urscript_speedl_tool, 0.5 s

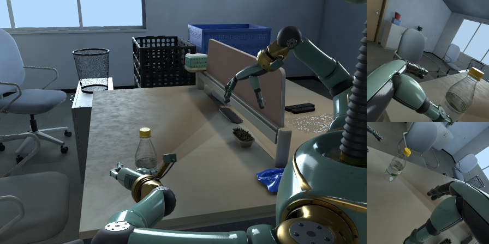R 165 273 836, 0 100 0, -85 0 53, 81, tips 13 -10 103, 20 89 104, 5 90 105. L -110 406 704, 14 31 94, 99 5 -16, 81, tips 13 10 103, 18 -89 104, 3 -90 105. Camera 564, 0 37 93, 100 0 0

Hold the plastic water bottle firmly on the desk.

speedl(in_tool([-0.001, 0.000, 0.000, 0.00, 0.00, 0.00]), a=5) # right
rq_move(0) # right
set_thumb([0.000, 0.000, 0.000]) # right
set_index([0.000, 0.000, 0.000]) # right
set_middle([0.000, 0.000, 0.000]) # right
speedl(in_tool([-0.041, -0.008, 0.080, 0.13, 0.55, -0.14]), a=5) # left
rq_move(0) # left
set_thumb([0.000, 0.000, 0.000]) # left
set_index([0.000, 0.000, 0.000]) # left
set_middle([0.000, 0.000, 0.000]) # left
